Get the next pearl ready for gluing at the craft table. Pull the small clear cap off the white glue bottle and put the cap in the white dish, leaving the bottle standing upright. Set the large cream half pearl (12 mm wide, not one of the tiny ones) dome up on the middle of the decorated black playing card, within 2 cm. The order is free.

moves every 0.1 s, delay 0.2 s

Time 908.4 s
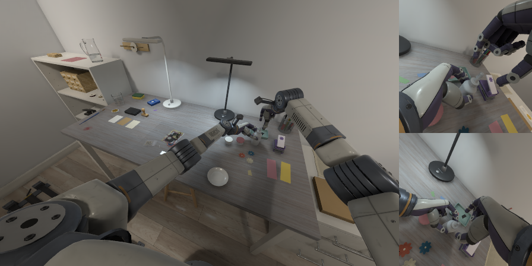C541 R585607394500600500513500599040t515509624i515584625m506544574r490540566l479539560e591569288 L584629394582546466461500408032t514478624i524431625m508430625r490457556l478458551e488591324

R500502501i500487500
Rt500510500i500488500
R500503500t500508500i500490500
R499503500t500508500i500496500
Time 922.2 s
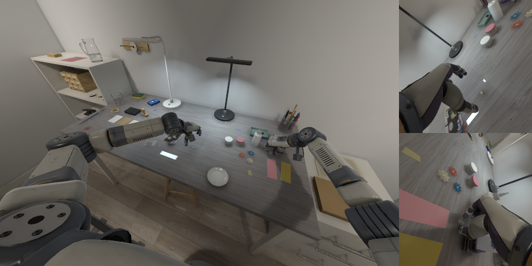C541 R601641374516596522418500558011t515528624i515565625m506543575r490540566l479539559e606589272 L492627384498598518433512427085t516504624i524403626m506403625r490460566l478461560e402579320

R500501500t500506500i500496500
hold
hold
Rt500504500i501496500
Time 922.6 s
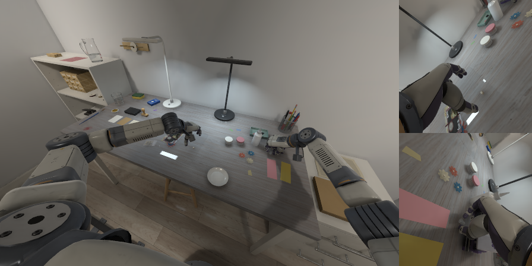C541 R601642374516596522418500558008t515531624i515564625m506543574r490540566l479539559e606589272 L492627384498598518433512427085t516504624i524403626m506403625r490460566l478461560e402579320

Rt500504500
Rt499504500i500496500
Ri500496500
R500501500t500503499i500497499m500500499r500500499
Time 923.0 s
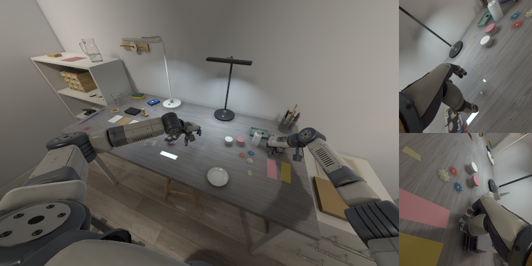C541 R601642374516596522418500558001t515536625i516560625m506543574r490540566l479539559e606589272 L492627384498598518433512427085t516504624i524403626m506403625r490460566l478461560e402579320

Rt501505498i501496498m500500497r500500497l500500498
R500502500t501507498i501494498
Rm500500497r500500497l501500497
Rm500500497r500500497
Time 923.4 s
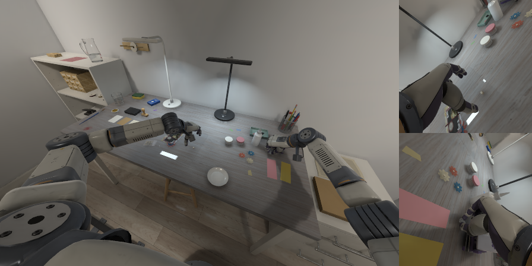C541 R601642374516596522418500558000t515537624i516559625m506543573r490540564l479539558e606589272 L492627384498598518433512427085t516504624i524403626m506403625r490460566l478461560e402579320

R500502500t502507498i501493498m500500497l501501498
Rt502508498m500500497r500500497l500501498
Rm500500497l500500498 L500500500
Ri501493498m500500497r500501498l500500498
Rm500500497l500501498 L500500500500500501500
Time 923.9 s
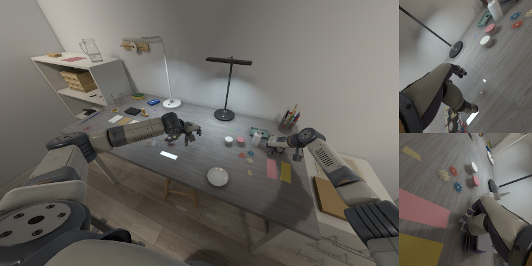C541 R601642374516596522418500558000t515537624i516558625m506544568r490540560l479540555e605589272 L492627384498598518433512427085t516504624i524403626m506403625r490460566l478461560e402579320

hold
Rm500501498r499501499
hold
R500501500
